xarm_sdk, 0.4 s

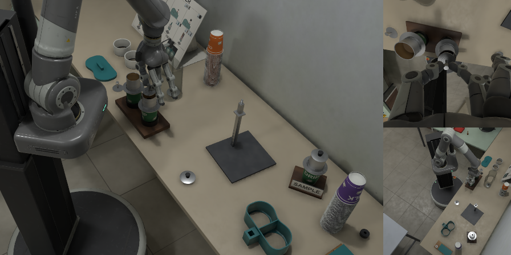R 265 309 217, -5 -8 -100, 78 -63 1, 10, tips 0 -20 176, 30 106 171, 0 13 178, -30 105 171. Base. Camera 530 -823 1217, -6 69 -73, 99 15 6
arm.set_servo_cartesian([265.2, 308.5, 217.5, 179.4, 5.6, 51.1])
arm.set_gripper_position(54)
arm.move_thumb(0.0, -19.5, 175.9)
arm.move_index(30.3, 105.7, 170.5)
arm.move_middle(0.0, 13.4, 178.3)
arm.move_ring(-30.3, 105.2, 171.3)
base.move(0.0, 0.0, 0.0)

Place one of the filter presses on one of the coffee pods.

arm.set_servo_cartesian([265.8, 306.2, 215.3, 179.2, 5.9, 51.0])
arm.set_gripper_position(0)
arm.move_thumb(0.0, -14.8, 174.2)
arm.move_index(30.3, 105.8, 170.4)
arm.move_middle(0.0, 6.1, 175.5)
arm.move_ring(-30.3, 105.1, 171.4)
